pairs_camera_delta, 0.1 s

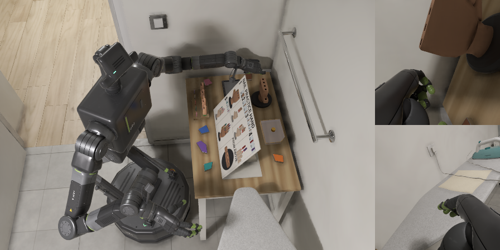R 12 329 1272, 80 -2 61, 47 66 -59, 96, tips 15 -12 123, 21 106 124, 4 106 125, -13 107 122, -28 104 102. L 382 -290 1958, 32 12 94, -93 -12 33, 34, tips 15 -13 109, 15 -80 111, 6 -44 74, -10 -40 66, -22 -39 59. Base. Camera 1525, -5 -57 -82

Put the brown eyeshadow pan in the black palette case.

R: position x=+0 y=+0 z=+0 rotation rx=+0.1 ry=+0.0 rz=+0.0 | L: position x=-21 y=-7 z=+27 rotation rx=-1.2 ry=-6.3 rz=+4.5 grip=+1 thumb thumb_x=+0 thumb_y=+0 thumb_z=+1 index index_x=-1 index_y=+0 index_z=+0 middle middle_x=+0 middle_y=+0 middle_z=+0 ring ring_x=+0 ring_y=+0 ring_z=+0 little little_x=+1 little_y=+0 little_z=+0 | base forward=+0 left=+0 turn_left=+0.0
